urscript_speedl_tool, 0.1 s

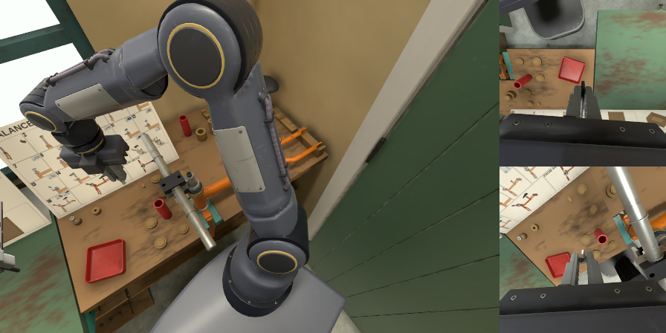R -321 497 302, 0 100 0, 99 0 12, 12. L -423 431 86, 0 100 0, -87 0 -50, 5. Base. Camera 1512, 0 83 55, 100 0 0

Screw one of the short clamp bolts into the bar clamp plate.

speedl(in_tool([-0.040, 0.200, -0.170, 0.08, 0.02, -0.39]), a=5) # right
rq_move(255) # right
speedl(in_tool([0.000, 0.000, 0.000, 0.00, 0.00, 0.00]), a=5) # left
rq_move(254) # left
set_base([0.000, 0.000, 0.00])
